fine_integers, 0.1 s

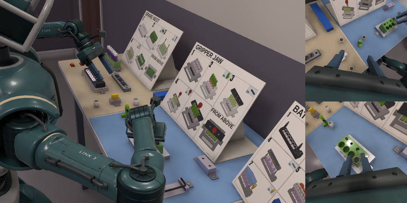R 416 -94 71, 37 54 -75, 83 -56 1, 28. L 380 273 155, 42 -43 -80, -72 -69 0, 70. Base. Camera 39 -939 692, 36 81 -46, 92 -40 3
41587,-9393,7094,-23569,-12609,-8881,2771,38036,27297,15453,25426,-10854,8531,6979,0,0,0

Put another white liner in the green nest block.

41910,-10791,9607,-24269,-11918,-8904,3668,35242,29566,11359,25142,-11377,8305,4579,-1,-1,-1
